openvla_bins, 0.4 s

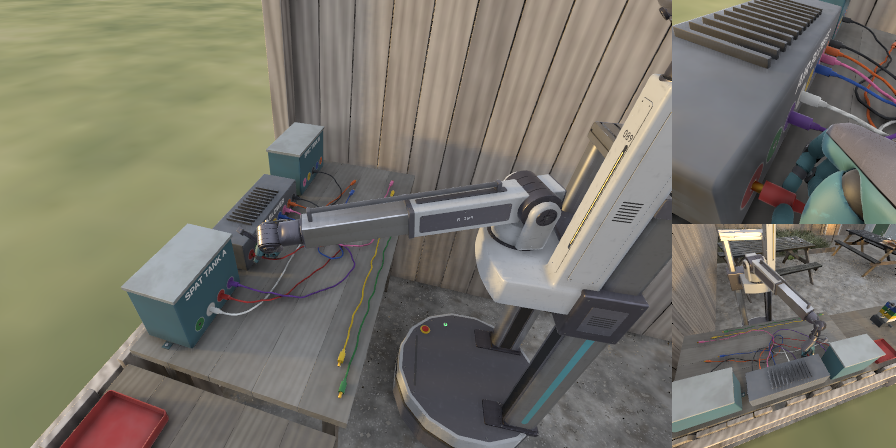R -270 122 1231, -46 72 53, 27 -45 85, 0, tips 17 36 104, 19 60 105, 7 32 70, -8 29 64, -17 31 56. Base. Camera 902, 2 -78 -62

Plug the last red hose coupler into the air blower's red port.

128 128 128 128 128 128 2 129 136 121 130 122 121 128 128 128 128 128 128 128 128 128 128 128 128
